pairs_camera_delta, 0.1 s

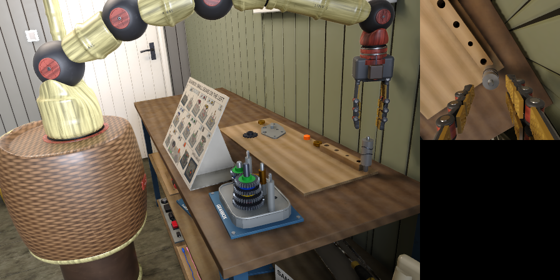R 447 -53 924, 11 93 36, 97 -2 -25, 46. Base. Camera 494, -10 -93 -36

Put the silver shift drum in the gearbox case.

position x=+1 y=+6 z=+3 rotation rx=+0.5 ry=-0.1 rz=+0.0 | base forward=+0 left=+0 turn_left=+0.0
